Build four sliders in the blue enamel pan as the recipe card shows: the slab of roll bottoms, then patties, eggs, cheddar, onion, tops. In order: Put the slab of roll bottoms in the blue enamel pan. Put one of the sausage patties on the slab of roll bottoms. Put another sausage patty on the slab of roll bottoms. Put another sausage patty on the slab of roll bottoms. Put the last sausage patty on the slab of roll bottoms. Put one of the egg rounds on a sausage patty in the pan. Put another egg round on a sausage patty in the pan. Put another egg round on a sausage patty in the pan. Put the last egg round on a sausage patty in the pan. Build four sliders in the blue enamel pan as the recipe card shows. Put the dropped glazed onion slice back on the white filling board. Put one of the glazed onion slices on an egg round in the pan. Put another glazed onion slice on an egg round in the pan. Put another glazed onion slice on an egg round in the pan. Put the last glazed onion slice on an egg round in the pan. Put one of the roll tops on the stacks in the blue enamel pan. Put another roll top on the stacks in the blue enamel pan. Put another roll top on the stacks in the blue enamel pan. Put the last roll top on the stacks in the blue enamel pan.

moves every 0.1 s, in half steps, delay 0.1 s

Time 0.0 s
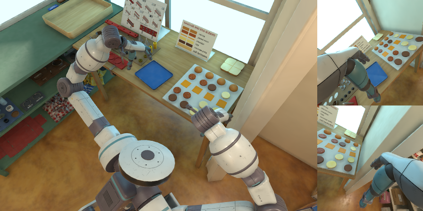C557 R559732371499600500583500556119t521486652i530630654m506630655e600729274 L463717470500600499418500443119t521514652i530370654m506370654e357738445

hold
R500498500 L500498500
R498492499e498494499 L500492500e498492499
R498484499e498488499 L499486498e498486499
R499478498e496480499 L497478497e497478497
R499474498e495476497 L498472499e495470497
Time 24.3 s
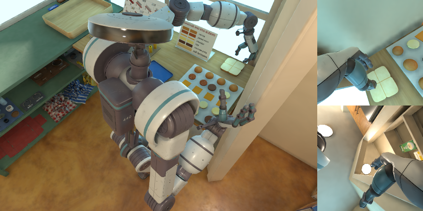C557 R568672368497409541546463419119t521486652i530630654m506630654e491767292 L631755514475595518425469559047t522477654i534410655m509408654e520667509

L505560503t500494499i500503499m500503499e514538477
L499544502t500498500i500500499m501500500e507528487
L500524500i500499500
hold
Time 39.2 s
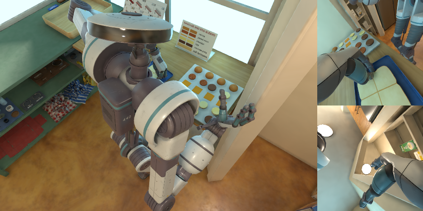C557 R568672367497409541546462420119t521486652i530630654m506630654e491767292 L489779498492599508432489572000t522450651i533430654m509430653e379669525

L500496500509500506500t499507502i500497501m500496501
L500496500505500505500t500507501i500495500m500495501
L499498502503500505500t500507500i500493500m500494500
L499500502t500509500i500490500m500491500
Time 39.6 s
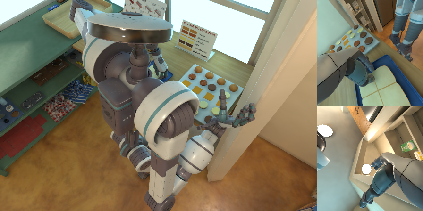C557 R568672367497409541546462419119t521486652i530630654m506630654e491767292 L489778498487598513432482571015t521460654i533425655m509424655e380669526

Lt500509500i500491500m500491500
hold
hold
L500484500t500499500i500501500m500501500
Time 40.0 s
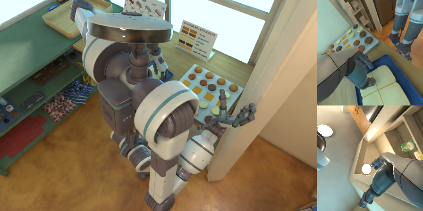C557 R568672368497409541546462420119t521486652i530630654m506630654e491767292 L488778499487598514433481571034t521469653i533415655m509414655e381669526

L500464500t500500499i500500499m500501500
L500444500t500503500i500497500m500497500
L498434499t500501500i500499500m500499500
L501440498t500504500i500496500m500496499
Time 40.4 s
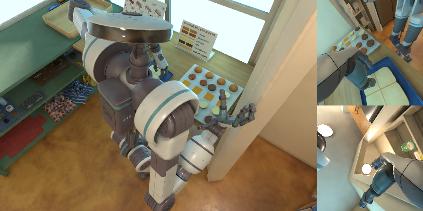C557 R568672368497409541546462420119t521486652i530630654m506630654e491767292 L488769499487598514433481571037t521470653i534413654m509413655e378667525

L500458500t500506500i500494500m500494500
L502478501t500510500i500491500m500491500
Lt500511500i500489500m500489500
Lt500511500i500489500m500489500
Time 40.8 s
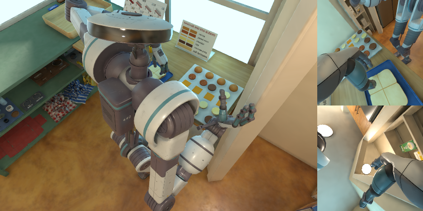C557 R568672367497409541546462420119t521486652i530630654m506630654e491767292 L489761499487598514432481571051t521478653i534406655m509406655e375665523

Lt500511500i500489500m500489500
Lt500512500i500489500m500489500
L500498500t500512500i500489500m500489500
L500482500t501512500i500489500m500489500
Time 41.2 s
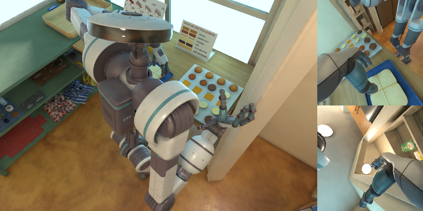C557 R568672367497409541546462420119t521486652i530630654m506630654e491767292 L489761499487598514432481571080t521492653i534392655m509392655e375665523

L502460501t501511500i500489500m500489500
L506432502t500511500m500489500
L510410503500498500500t500510500i500493501m500489500
L523400506501490498500t500509499i500490499m500490500
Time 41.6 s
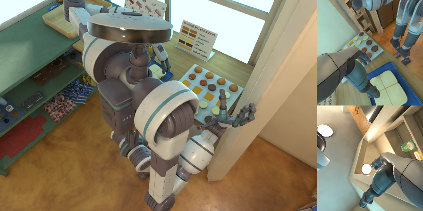C557 R568672368497409541546462420119t521486652i530630654m506630654e491767292 L489751499487598514432481571108t521507653i534379655m509378655e374664522

L539404510499480498500
L563418521497464497500
L582430528495450495500e535490524
L592436528494444492500
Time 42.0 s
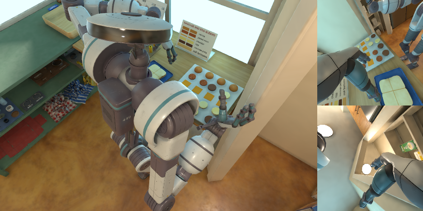C557 R568672367497409541546462419119t521486652i530630654m506630654e491767292 L499731502487599510420483557119t522513652i534370654m509370655e375661523

L600428530495440488500
L598424530499442489500
L588438525499444489500
L588438525501444488500
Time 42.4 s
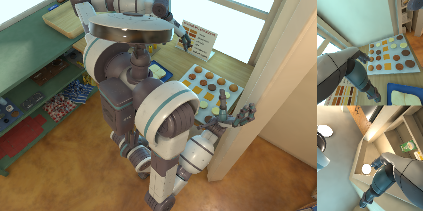C557 R568672367497409541546462419119t521486652i530630654m506630654e491768292 L519717507490599502402490520119t522514652i534370654m509370655e385659529

L588438527501444490500
L586440527503446490500e571478527
L581444523503452490500
L562458516502462492500
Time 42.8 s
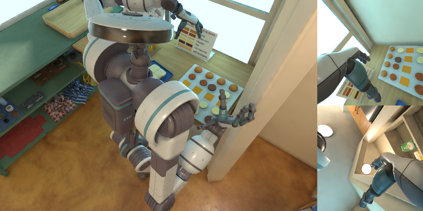C557 R568672368497409541546462419119t521486652i530630654m506630654e491768292 L538704513497600499402496479119t522514652i534370654m509370655e399656535

L541474511502474494500
L519486507503488497500
hold
L500500500
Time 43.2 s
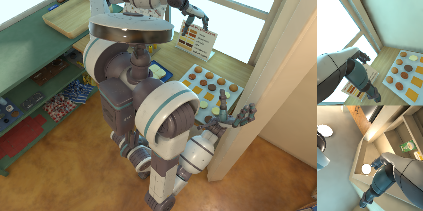C557 R569672367497409541546462419119t521486652i530630654m506630654e491767292 L545699515500600500407500464119t522514652i534370654m509370655e409653538

hold
hold
hold
B498502500
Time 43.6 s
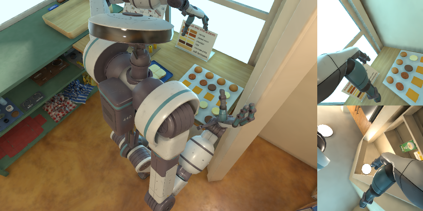C557 R568672367497409541546462420119t521486652i530630654m506630654e491767292 L545699515500600500407500464119t522514652i534370654m509370655e409653538

B492507500
B483514500
B474521500
B467527500
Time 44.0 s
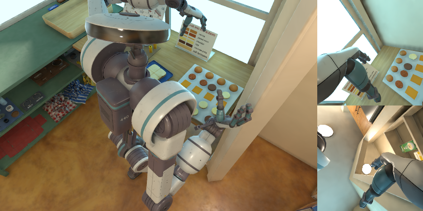C557 R564673368497409541546462420119t521486652i530630654m506630654e486767292 L541699515499600500407499464119t522514652i534370654m509370655e405653538

B462531500
B459533499
B459533499
B462532500
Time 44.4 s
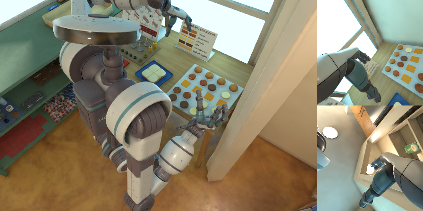C557 R541672367497409541546462419119t521486652i530630654m506630654e466767292 L518699515500600500406500465119t522514652i534370654m509370655e385653537

B466529500
B471524500
B478517500
B487510500
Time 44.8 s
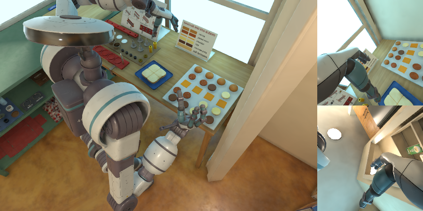C557 R522672367497409541546462419119t521486652i530630654m506630654e446767291 L499699515500600500406500465119t522514652i534370654m509370655e365653537

hold
hold
hold
hold
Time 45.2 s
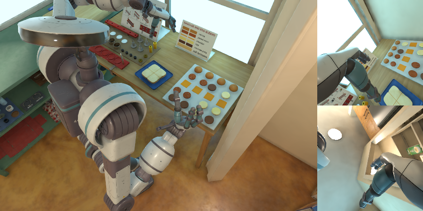C557 R521672367497409541546462419119t521486652i530630654m506630654e442767291 L498699514500600500406500465119t522514652i534370654m509370655e361653537

hold
hold
hold
hold
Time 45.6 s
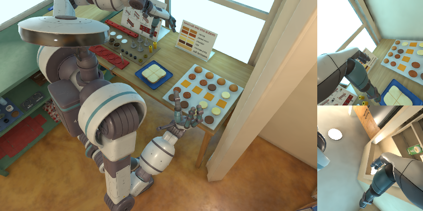C557 R520672367497409541546462419119t521486652i530630654m506630654e443767291 L497699514500600500406500465119t522514652i534370654m509370655e361653537

hold
hold
L501514488499502502500
L503530474499506502500t500499501i500502501m500502500
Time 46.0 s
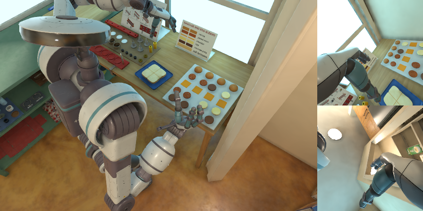C557 R520672367497409541546462419119t521486652i530630654m506630654e442767291 L498699514500600500406500465119t522514652i534370654m509370655e361653537

L508552455499510504500
L512570439498514508500t500497501
L513582429498518508500t500496501i500502500
L513584427498518508500m500501500e547522508
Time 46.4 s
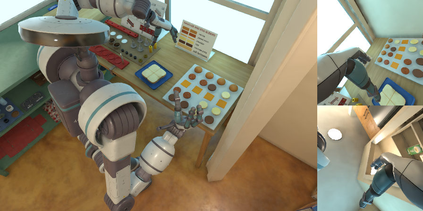C557 R520672367497409541546462419119t521486652i530630654m506630654e442767291 L499712503495600499404495473119t522511653i534372654m509371655e366656538

L512584424498518508500t500498501i500501500e554522508
L512584424498518508500t500494501i500502501m500504500e558528507
L511586426497516510500t500499500i500501500m500503500e562534506
L513584427498516508500i500502500m500501500e565536503
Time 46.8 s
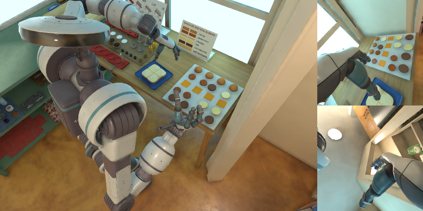C557 R520672367497409541546462419119t521486652i530630654m506630654e442767291 L501730487489599499402489486113t522507654i533375655m509374655e378662540

L513586427498518508500i500499500m500501500e568540499
L511588426500518508500t500498501i500501500m500502500e571544496
L513586429500518508500t500501500i500501500m500501500e572546492
L513586429500518508500t500501500i501500500e573546488
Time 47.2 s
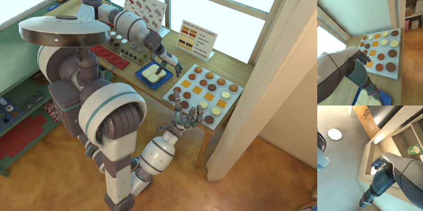C557 R520672367497409541546462419119t521486652i530630654m506630654e442767291 L504748472482598501402482499110t522507654i533376655m509376655e393670540

L512584431498516508500t500497500i500501500m500503500e572548486
L509578434498516506500t500500499i500501500m500501500e566546484
L507558450499512504500t500498500m500502500
L504538468499508502500t499503499m500499500
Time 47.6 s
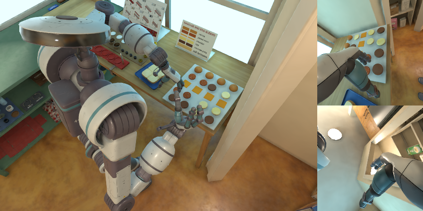C557 R520672367497409541546462419119t521486652i530630654m506630654e442768291 L506766457477597503403477511108t522505654i534377655m509377655e409680537

L502518484
hold
L500500500500500500500
hold
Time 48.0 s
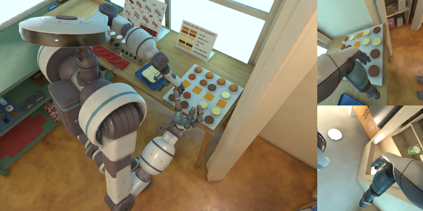C557 R520672367497409541546462419119t521486652i530630654m506630654e442768291 L506769454476597503404476513110t521508653i534377655m509377655e413684536

L500502500
L500512500500498500500
L500524500500496500500
L502528499500494500500
L502526499500494500500
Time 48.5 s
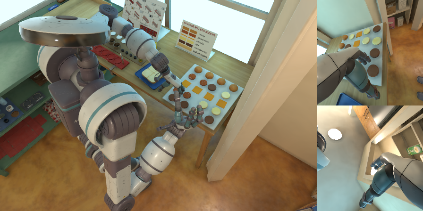C557 R520672367497409541546462419119t521486652i530630654m506630654e442767291 L506773454476597503404476511110t521508653i534377655m509377655e413687535

L501516498
hold
hold
hold
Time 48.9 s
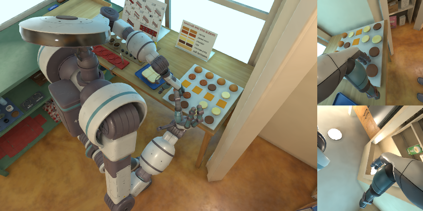C557 R520672367497409541546462419119t521486652i530630654m506630654e443768291 L507775454476597502403476509110t521508653i534377655m509377655e414688535

L500502500
L500506500
L500510500
L500510500
L500510500
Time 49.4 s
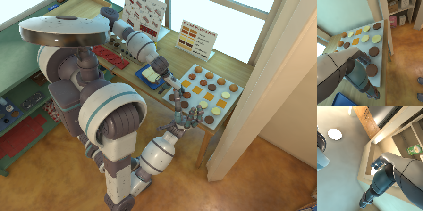C557 R520672367497409541546462419119t521486652i530630654m506630654e442767291 L507776454476597502403476509110t521508653i534377655m509377655e414689535

L500510500
L500500500
hold
hold
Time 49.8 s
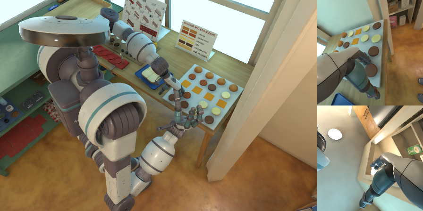C557 R520672367497409541546462419119t521486652i530630654m506630654e442767291 L507777454476597502403476509110t521508653i534377655m509377654e413690534

hold
hold
hold
L490498499500496500500
L475498500502492501500m500499500
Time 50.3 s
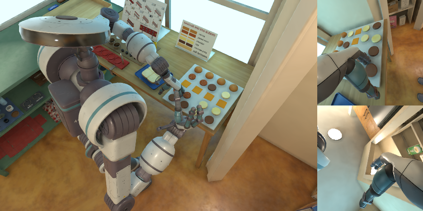C557 R520672367497409541546462419119t521486652i530630654m506630654e442768291 L507777454476597502403476509110t521508653i534377655m509377655e414690534

L460498502502492501500
L451498504500498500500
L447500505500506500500
L450502508500512500500
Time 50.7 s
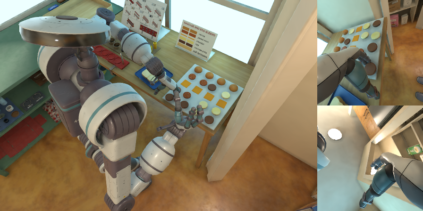C557 R520672367497409541546462419119t521486652i530630654m506630654e443767291 L496777455476597502403476507111t521508653i534377655m509376655e404690536

L461500508500512500500m500501500
L471500507499508502500
L485500502499504502500e491488504
hold
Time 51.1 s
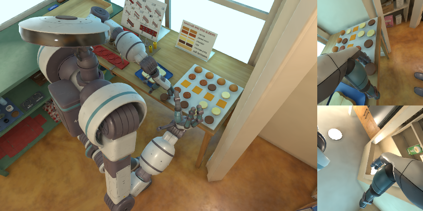C557 R520672367497409541546462419119t521486652i530630654m506630654e443767291 L490777456476597504404476513111t521508653i534377655m509377655e398688537

hold
hold
L509498504500508500500t500497500i500501500m500502500
L518498509501516498500t500495500i500504500m500504500
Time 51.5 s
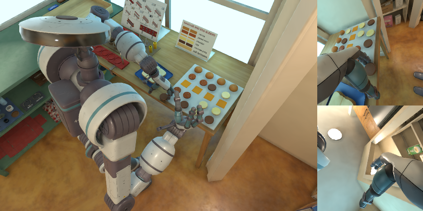C557 R520672367497409541546462419119t521486652i530630654m506630654e442767291 L490777456476597504404476514110t521508653i534377655m509377655e398687537

L519498507499532496500t500495500m500505500
L512502503496546493500t500496500i500504500m500505500
L507504504494558492500t500496500i500504500m500505500
L505504503494564490500t500495500m500505500e511458507
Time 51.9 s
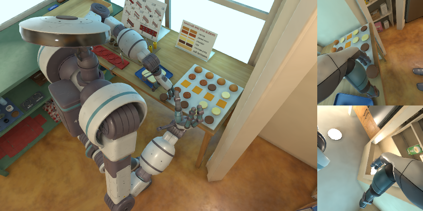C557 R520672367497409541546462419119t521486652i530630654m506630654e442768291 L493777457481598509410479540099t521502653i534382655m509382654e399684538

L508504502492566490500t500495500i500503500m500505500
L508506500492566492500t500495500i500504500m500505500e534452503
L506506500491562496500t500495500m500505500e541458501
L507504498491560496500t500495500i500504500m500505500
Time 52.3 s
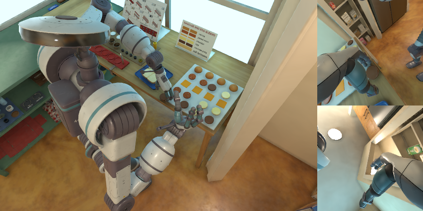C557 R520672367497409541546462419119t521486652i530630654m506630654e442768291 L495778458493599511439487578088t521496653i534387655m509389654e404675539

L503506497488562497500t500495500i500506500m500505500
L501506496488566499500t500495500i500504500m500505500
L501506496490562499500t500495500i500505500m500505500
L503506497492556500500t500496500i500504500m500505500e538522489
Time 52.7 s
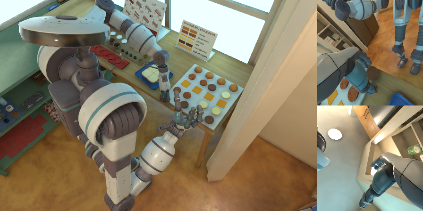C557 R520672367497409541546462419119t521486652i530630654m506630654e442767291 L496779457499600505481495598076t521490653i534392655m509395655e410675538

L501512496496540501500t500496500
L501516498498522501500i500504500
L499518498t500499500i500500499
Lt500496500i500502500m500503500
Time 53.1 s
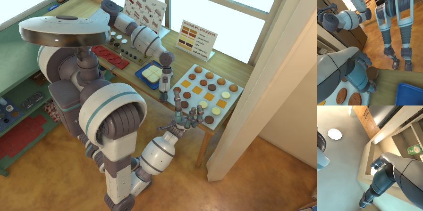C557 R520672367497409541546462419119t521486652i530630654m506630654e442767291 L497782456500600501506499600068t521486653i533397655m509399655e416679536

Lt500499500m501500500
Li500502500m500499500
Lt500501500
L500502500t500501500i500501500
L500506500
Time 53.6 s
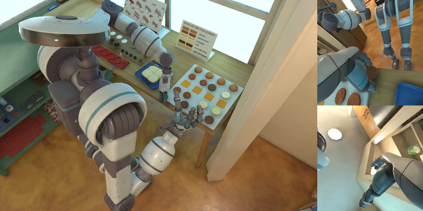C557 R520672367497409541546462419119t521486652i530630654m506630654e442767291 L497782456500600501505499600065t521484653i533399654m509399655e417680536

L500508500
L500510500
L500510500
L500510500
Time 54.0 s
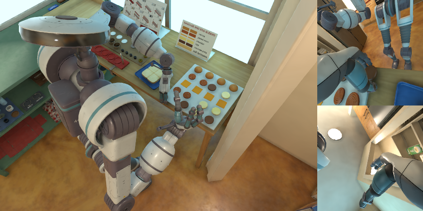C557 R520672367497409541546462419119t521486652i530630654m506630654e442767291 L497784456500600501505499600066t521485653i533399655m509399654e417681536

L500500500
hold
hold
hold
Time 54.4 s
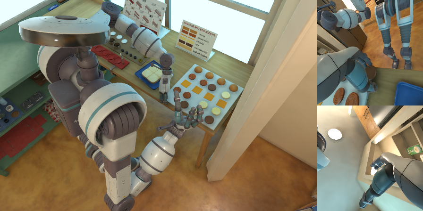C557 R520672367497409541546462419119t521486652i530630654m506630654e442767291 L497784456500600501505499600066t521485653i533399655m509398654e417681536

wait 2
L498500501t500498500i500502500m500502500
L496498501t500495500i500505500m500505500
Lt500491500i500508500m500508500
Lt500491500i500505500m500506500
Lt500496500i500505500m500505500
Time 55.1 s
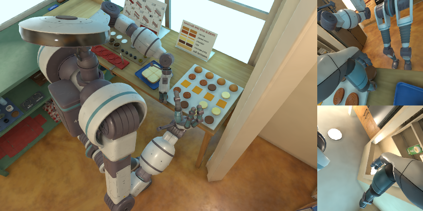C557 R520672367497409541546462419119t521486652i530630654m506630654e442767291 L496784456500600501505499600057t521481653i533403655m509403654e416681536

Lt500497500i500505500m501500500
Lt500501500i500501500m500501500
L500500500t500499500i500501500m500502500
L497500497t500498500m500503500
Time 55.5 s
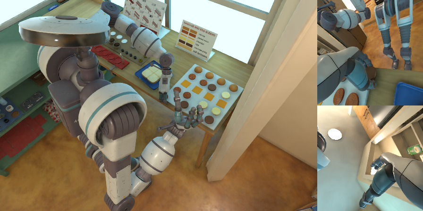C557 R520672367497409541546462419119t521486652i530630654m506630654e442767291 L496784456500600501505499600049t521476653i533408655m509405655e416681536

L495500495
L495500495i500502500
Lt500498500m500502500
hold
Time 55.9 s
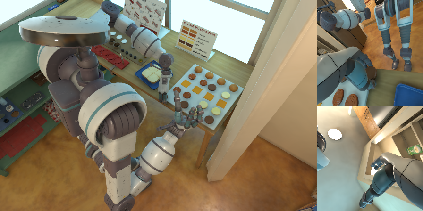C557 R520672367497409541546462419119t521486652i530630654m506630654e442767291 L495784455500600501505499600047t521476653i533408655m509408655e416681536

Lt500497500i500502500
L500498500m500502499
L500490500t500498500
L499476502t500500499i500499500m499500500
L498460506t500501500
